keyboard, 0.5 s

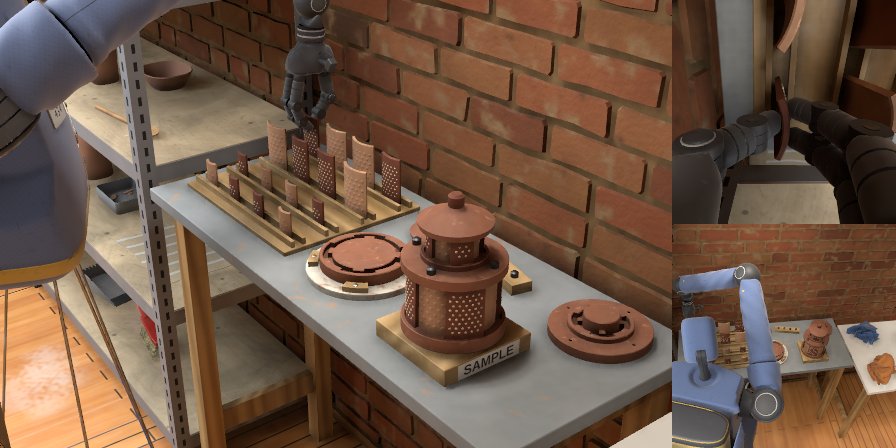R -81 725 1957, -6 100 -3, -82 -7 -56, 2, tips 0 -13 178, 15 11 179, -15 11 179. Base. Camera 826, -1 45 89, 100 3 0

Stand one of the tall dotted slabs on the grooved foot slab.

> r17 x2 thumb 0 8 -4 index 0 -6 -2 middle 0 -6 -2
